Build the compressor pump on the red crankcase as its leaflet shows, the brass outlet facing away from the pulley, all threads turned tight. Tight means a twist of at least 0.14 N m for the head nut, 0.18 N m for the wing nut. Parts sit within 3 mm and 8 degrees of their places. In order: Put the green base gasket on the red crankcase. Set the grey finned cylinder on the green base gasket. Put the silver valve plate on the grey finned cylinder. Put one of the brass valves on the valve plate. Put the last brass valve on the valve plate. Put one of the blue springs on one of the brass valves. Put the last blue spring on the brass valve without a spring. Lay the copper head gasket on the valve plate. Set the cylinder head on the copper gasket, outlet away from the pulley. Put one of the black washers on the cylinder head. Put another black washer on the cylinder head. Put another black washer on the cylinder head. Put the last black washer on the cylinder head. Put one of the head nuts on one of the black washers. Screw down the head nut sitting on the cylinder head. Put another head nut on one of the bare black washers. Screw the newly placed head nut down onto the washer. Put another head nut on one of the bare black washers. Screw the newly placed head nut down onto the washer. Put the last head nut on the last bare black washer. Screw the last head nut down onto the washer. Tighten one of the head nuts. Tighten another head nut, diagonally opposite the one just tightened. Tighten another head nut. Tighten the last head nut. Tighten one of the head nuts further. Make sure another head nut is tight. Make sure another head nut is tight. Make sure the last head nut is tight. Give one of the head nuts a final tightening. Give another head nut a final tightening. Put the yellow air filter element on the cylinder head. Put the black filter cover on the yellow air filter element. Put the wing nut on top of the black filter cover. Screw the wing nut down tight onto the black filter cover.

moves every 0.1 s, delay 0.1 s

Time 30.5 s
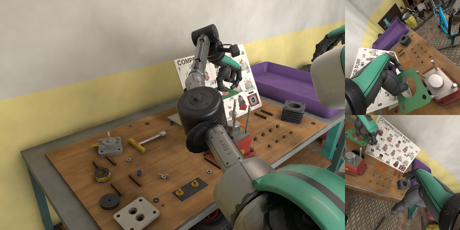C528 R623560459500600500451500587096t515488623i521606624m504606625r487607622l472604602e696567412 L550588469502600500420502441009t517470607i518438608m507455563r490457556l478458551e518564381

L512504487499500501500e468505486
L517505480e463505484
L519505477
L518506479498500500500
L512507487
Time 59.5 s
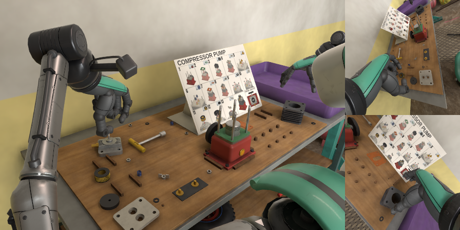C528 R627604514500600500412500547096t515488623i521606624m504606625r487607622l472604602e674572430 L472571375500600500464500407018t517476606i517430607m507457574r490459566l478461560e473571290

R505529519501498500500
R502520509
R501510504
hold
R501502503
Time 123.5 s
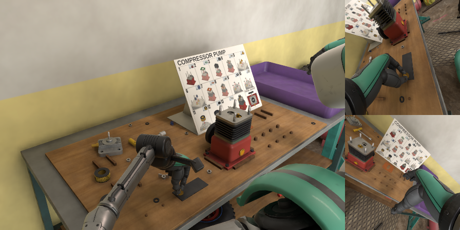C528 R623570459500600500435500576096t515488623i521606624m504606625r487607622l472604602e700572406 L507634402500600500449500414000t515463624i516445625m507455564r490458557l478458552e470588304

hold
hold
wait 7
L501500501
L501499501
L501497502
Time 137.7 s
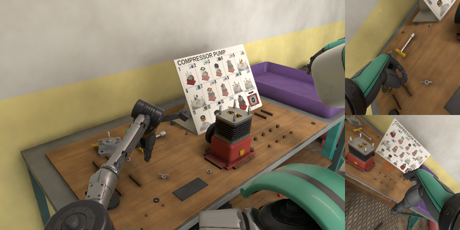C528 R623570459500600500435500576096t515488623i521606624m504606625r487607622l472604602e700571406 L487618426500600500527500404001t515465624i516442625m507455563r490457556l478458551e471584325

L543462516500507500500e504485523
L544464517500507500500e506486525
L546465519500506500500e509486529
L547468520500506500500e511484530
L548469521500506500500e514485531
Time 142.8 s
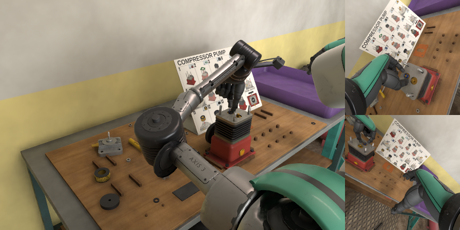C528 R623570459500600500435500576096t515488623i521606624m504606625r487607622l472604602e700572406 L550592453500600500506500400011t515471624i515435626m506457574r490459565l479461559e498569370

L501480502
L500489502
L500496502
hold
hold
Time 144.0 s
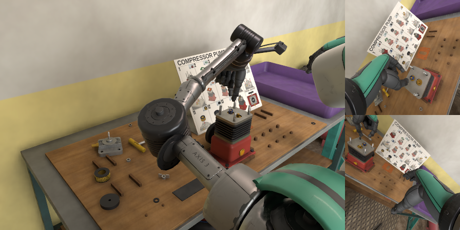C528 R622569462500600500434500575096t515488623i521606624m504606625r487607622l472604602e701572413 L549584455500600501508501400011t515471624i515435626m506457574r490459566l478461560e501566373

B527453529
B531448533
B532446534
B530448534
B526455530
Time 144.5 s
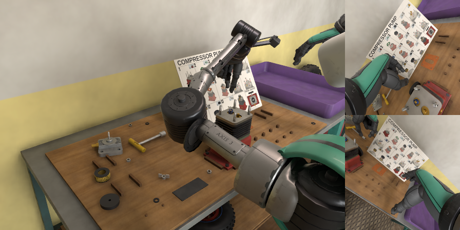C528 R622570492500600499426500567096t515488623i521606624m504606625r487607622l472604602e705572449 L550585477500600500519500402011t515471624i515435626m506457574r490459566l478461560e510566388

B522463525
B514476515
B505489506
hold
hold
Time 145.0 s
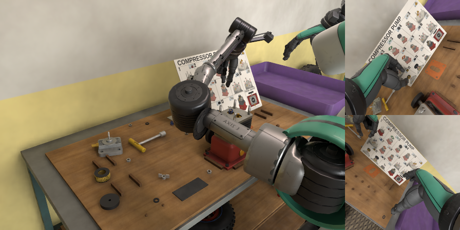C528 R621570503500600499423500563096t515488623i521606624m504606625r487607622l472604602e706572464 L549585484499600500524500403011t515471624i515435626m506457574r490459566l478461560e514566393

hold
hold
hold
hold
hold
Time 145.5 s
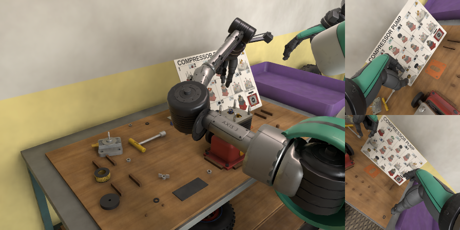C528 R620570503500600499423500563096t515488623i521606624m504606625r487607622l472604602e706572464 L549585484500600500524500403011t515471624i515435626m506457574r490459566l478461560e514566394

hold
hold
L501501501
L497503499t500502500i500498500
L490505497
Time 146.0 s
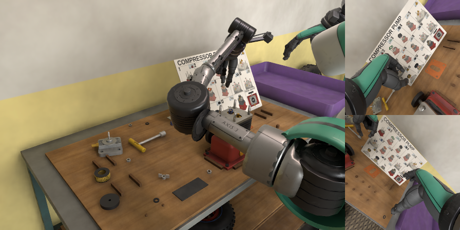C528 R620570503500600499423500563096t515488623i521606624m504606625r487607622l472604602e706572464 L548585484500600500524500403011t515472624i515434626m506457574r490459566l478461560e513566393

L477510495500499500500t500502500
L466514494
L457519493500498500500
L452521492
L450521491500498500500
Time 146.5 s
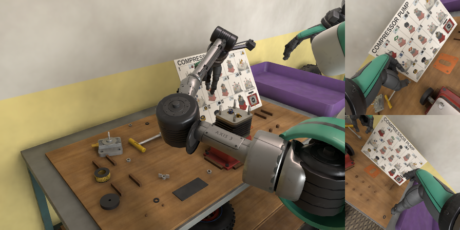C528 R620570503500600500423500563096t515488623i521606624m504606625r487607622l472604602e706572464 L530593481500600500526500403014t515474624i515433626m506456574r490459566l478461560e506572384

L450521492e483512472
L453524498500498500500
L456528507
L466532520500498500500
L476533532500497501500
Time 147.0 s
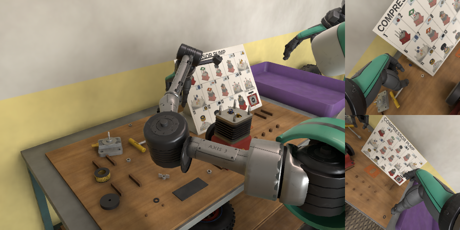C528 R620570503500600500423500563096t515488623i521606624m504606625r487607622l472604602e706572464 L507605482501600499529499404014t515474624i515433626m506456574r490459566l478461560e502578378

L488533541500497501500
L495532544501497501500
L500532539
L501531531501498501500
L502525519
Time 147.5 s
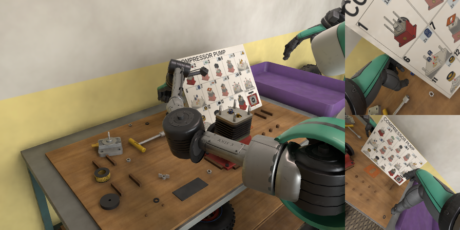C528 R620570503500600500423500563096t515488623i521606624m504606625r487607622l472604602e706572464 L502622501500600499533499405014t515474624i515433626m506456574r490459566l478461560e514583394

L502518508
L502509502
hold
hold
hold
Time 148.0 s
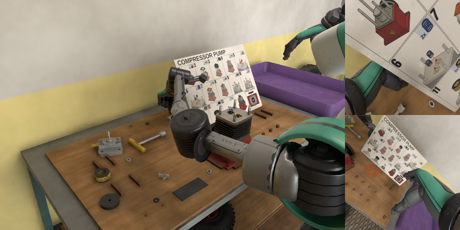C528 R620570503500600500423500563096t515488623i521606624m504606625r487607622l472604602e706572464 L502627503500600500533500406014t515474624i515433626m506456574r490459566l478461560e516585396

hold
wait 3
L503500498
hold
L503500498
hold
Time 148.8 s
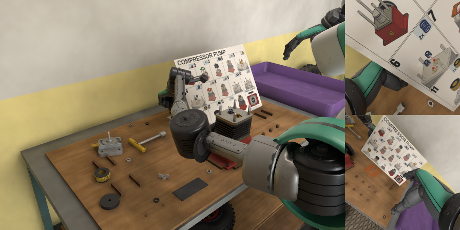C528 R620570503500600500423500563096t515488623i521606624m504606625r487607622l472604602e706572464 L503626503500600500533500406014t515474624i515433626m506456574r490459566l478461560e515585396

hold
hold
L501500499500502500500
L501500499500504500500
L501501500500507500500
L501501500500511500500
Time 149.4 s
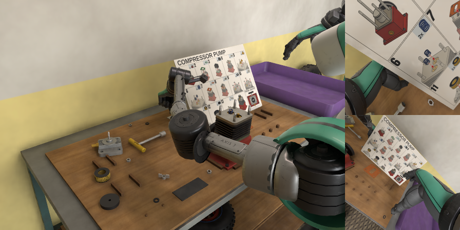C528 R620570503500600500423500563096t515488623i521606624m504606625r487607622l472604602e706572464 L503626503500600500530500405014t515474624i515433626m506456574r490459566l478461560e515585395

L501501500500514500500
L501500499500516500500e500498500
L501500500500515500500
L501499500500513500500
L502501499500509500500
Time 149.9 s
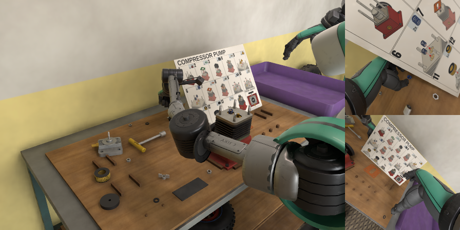C528 R620570503500600500423500563096t515488623i521606624m504606625r487607622l472604602e706572464 L502626503500600500506500400014t515474624i515433626m506456574r490459566l478461560e516584397

L502501499500506500500
L501501499
hold
hold
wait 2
L501505500500499500500
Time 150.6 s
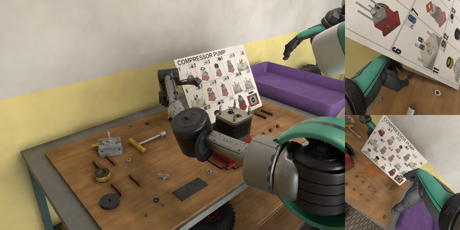C528 R620570503500600500423500563096t515488623i521606624m504606625r487607622l472604602e706572464 L502627503500600500499500400014t515474624i515433626m506456574r490459566l478461560e517584397

L501510500500497500500
L502517499500495500500
L502519499500495500500
L501517499500496500500
L501511499
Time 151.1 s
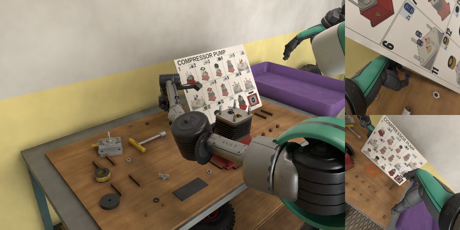C528 R620570503500600500423500563096t515488623i521606624m504606625r487607622l472604602e706572464 L502633503500600500505500400014t515474624i515433626m506456574r490459566l478461560e517588396

L501505500
hold
hold
L502500499
hold
hold
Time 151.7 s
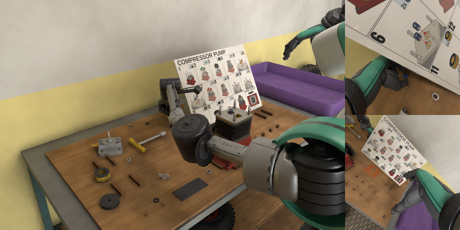C528 R620570503500600500423500563096t515488623i521606624m504606625r487607622l472604602e706572464 L502635503500600500506500400014t515474624i515433626m506456574r490459566l478461560e517588396

Lt500496500i500504500
Lt500494500i500506500
Li500507500
L502500499t500495500i501507500
Lt500495500i501507500
Lt500495500i501507500
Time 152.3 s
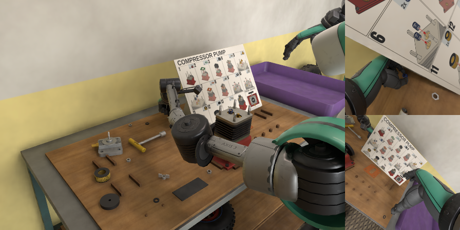C528 R620570503500600500423500563096t515488623i521606624m504606625r487607622l472604602e706572464 L502635503500600500506500400004t515467625i516441626m506457574r490459566l478461560e517588396

Lt501496499i501505498l500500499
Lt501492497i502509496m500500497r500500498l500500498
Lt501488495i502512494r500500497l501500497
Lt501488496m500500497
Lt501487496i501512496m500500497r500500497l501499497
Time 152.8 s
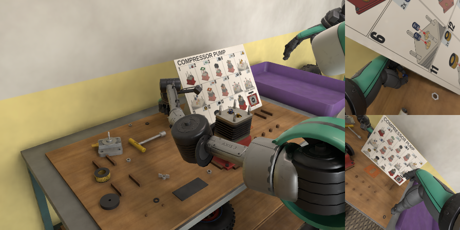C528 R620570503500600500423500563096t515488623i521606624m504606625r487607622l472604602e706572464 L502635503500600500506500400001t515466624i516443625m506456572r490459563l479461557e517588396

Lm500500497r500500497
Li502512496m500500497l500500498
Lm500500497r500500497l500500498
hold
Lt502488497m500500497r499499497l500499498
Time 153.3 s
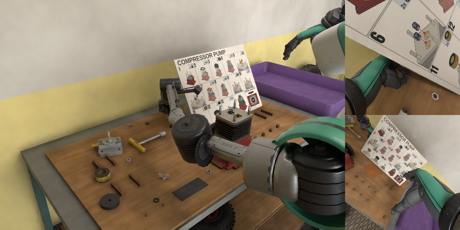C528 R620570503500600500423500563096t515488623i521606624m504606625r487607622l472604602e706572464 L502635503500600500506500400001t515466624i516443626m506456567r491459559l479460554e517588396

hold
L502499499m500500497l500499498
L502497499
L502495499t501488496m500499498r500499499l500499499
L502492499
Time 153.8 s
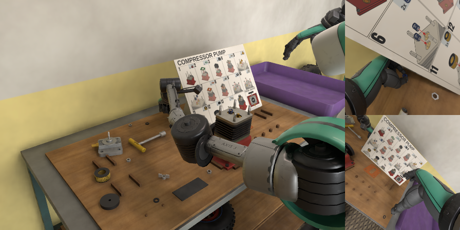C528 R620570503500600500423500563096t515488623i521606624m504606625r487607622l472604602e706572464 L502634503500600500506500400001t515466625i516443626m506456564r490459557l478459551e517588396

L501488499
L502481492
L505475479500501500500
L507472464e467497462
L509472453500502500500e465497453
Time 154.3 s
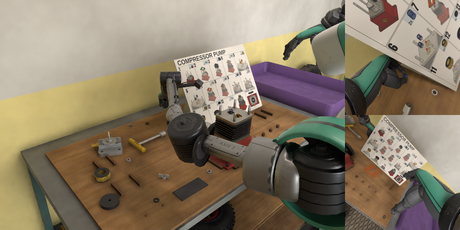C528 R620570503500600499423500563096t515488623i521606624m504606625r487607622l472604602e706572464 L503625498500600500505500400002t515466624i516443626m506455563r490458556l478458551e509586388

L510473448e469497451
L510472448500502500500e475496452
L510472448499502500500
L511472448
L514472449499502499500
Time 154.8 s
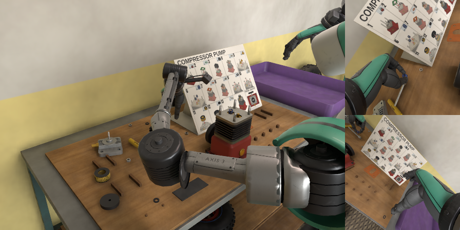C528 R620570503500600499423500563096t515488623i521606624m504606625r487607622l472604602e706572464 L507611472499600501502501400002t515466624i516443626m506455563r490458556l478458551e497583365

L517471450499502499500
L521470453499503499500
L526469456
L531469458499502500500e497487472
L535469461499502500500e498486475
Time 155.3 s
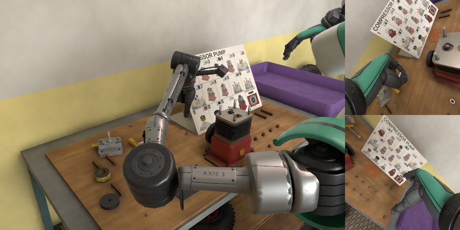C528 R620570503500600499423500563096t515488623i521606624m504606625r487607622l472604602e706572464 L516596449500600502499502400002t515466624i516443626m506455563r490458556l478458551e494579348

L539470466499503500500e499487483
L544471472e500487494
L548476487498502499500e501487512
L552483507
L551492523
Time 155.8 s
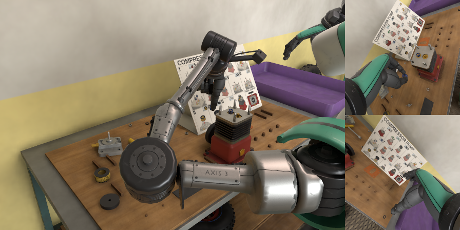C528 R620570503500600500423500563096t515488623i521606624m504606625r487607622l472604602e706572464 L536582436499600501496501400002t515466624i516443626m506455563r490458556l478458551e494571352

L546501530
L536508526
L524516517
L512520508501500500500
L506520503
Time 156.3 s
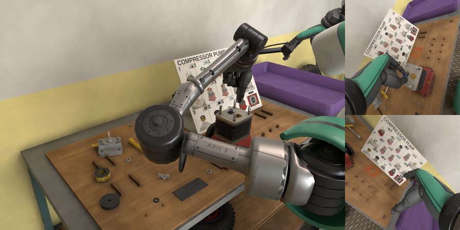C528 R620570503500600500423500563096t515488623i521606624m504606625r487607622l472604602e706572464 L554585447500600499496499400002t515466624i516443626m506455563r490458556l478458551e498570369

L502514501
L502507500
hold
hold
hold
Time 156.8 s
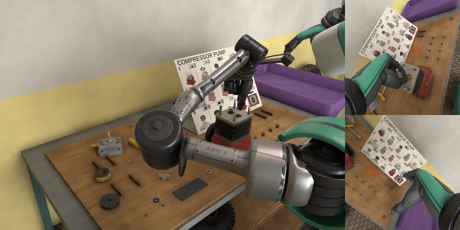C528 R620570503500600500423500563096t515488623i521606624m504606625r487607622l472604602e706572464 L554590447500600500495500400002t515466624i516443626m506455563r490458556l478458551e498572369

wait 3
L501504501
L501507501e496504490
L501509501e496505490
L501508500e496503489
L502505500e497503491
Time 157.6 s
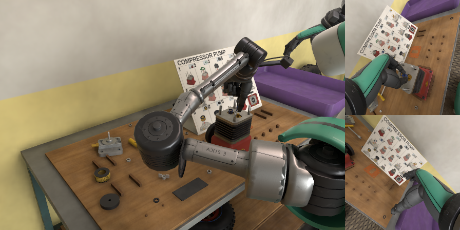C528 R620570503500600500423500563096t515488623i521606624m504606625r487607622l472604602e706572464 L554592448500600500495500400002t515466624i516443626m506455563r490458556l478458551e498573368

hold
hold
hold
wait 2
Lt502488496r500499499
hold
